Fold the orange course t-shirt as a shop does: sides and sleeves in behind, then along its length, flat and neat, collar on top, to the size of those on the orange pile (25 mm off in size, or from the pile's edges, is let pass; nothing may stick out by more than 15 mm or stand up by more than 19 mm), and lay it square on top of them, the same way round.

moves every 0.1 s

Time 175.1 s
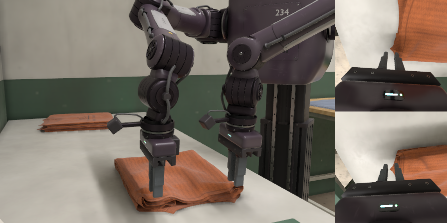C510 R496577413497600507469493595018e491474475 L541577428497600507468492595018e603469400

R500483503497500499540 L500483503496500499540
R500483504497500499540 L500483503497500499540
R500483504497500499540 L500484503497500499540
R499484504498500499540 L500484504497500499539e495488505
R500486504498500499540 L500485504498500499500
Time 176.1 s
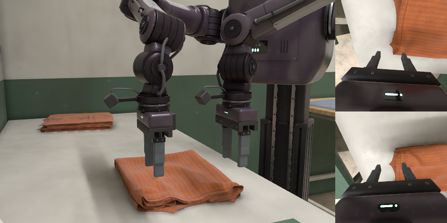C510 R495565414500600500468500595060e484467483 L541566429500600500468500595060e600461402

hold
hold
hold
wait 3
R501499500
hold
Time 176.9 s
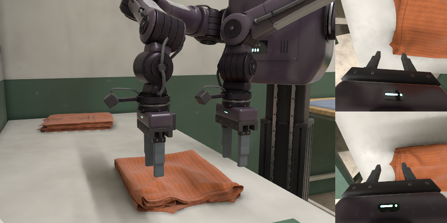C510 R495565414500600500468500595060e484467483 L541565430500600500468500595060e600461402

R501500500
hold
hold
R499499507500503500540 L501499501500503500540
R497499513500507500540 L501499502500507500540
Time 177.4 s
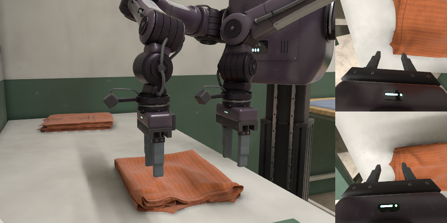C510 R494566416500600500471500596060e483467483 L541565430500600500472500596060e600461402

R495499518499510500540 L501500503500510500540
R495499521499511500540 L500500502500511500540
R495499523500512500540 L499499502500512500540
R496499524501513500531 L498499502500513500532
R497499526500515500500e489499518 L497500501500515501500
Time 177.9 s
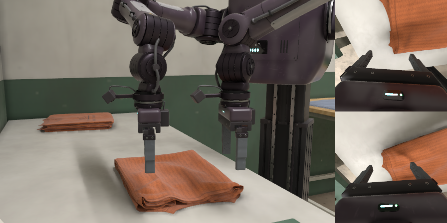C510 R491565428500600500494500600110e476468493 L540566431500600501494499600110e599460403

R497500528500515500500 L496500501500515501500
R497500529500516500500 L496500502499516500500
R497501530500517500500 L495500502499517500500e491495507
R498501531501517500500 L493500502500517500500e491495507
R500501531501517500500 L492501502500517500500e489499507
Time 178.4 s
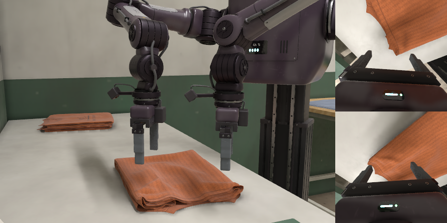C510 R489566444500600500526500596110e469468507 L536566431500600500526500596110e595458406

R501501531500517500500 L491502502500517501500e489499507
R502502532500518500500 L491502503500518500500
R502503531500518500500 L490502503500518500500
R503503530501518500500 L488503504500518501500
R505504530501518500500 L488504504500518500500
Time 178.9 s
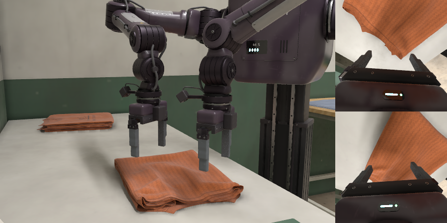C510 R490568461500600500558500582110e465471523 L530568433500600500558500582110e589457410

R506504528500517500500 L487505504500517500500
R506505527500517500500 L486505505500517501500
R506506526500517500500 L487505506500517501500
R507506524500516500500e500503517 L487506507500516500500e484502514
R507506522501515500500 L486507507500515500500
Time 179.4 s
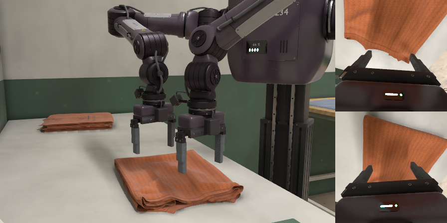C510 R493571475500600500581500559110e464474536 L522571436501600500581499559110e581458416

R507506521501514500500 L486507506500514500500e486509511
R507507520500513500500 L487507506500513501500e489515506
R507507517500512500500 L489507507500512501500e490516505
R507507515500512500500 L490506507500512500500e490516506
R507506513500511500500 L491506506500510500500e491515506
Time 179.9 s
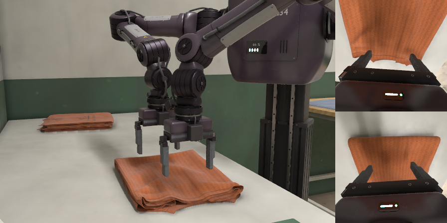C510 R496576485500600500593500538110e464477544 L514576439501600501593499538110e575464420

R506505511500508500500 L492506506500508501500e492512506
R504505506500504500500 L495505504500505501500e495511503
R502505502 L500505501e497511501
R501507500 L502506500e499511499
R501508500 L502508499e499512499
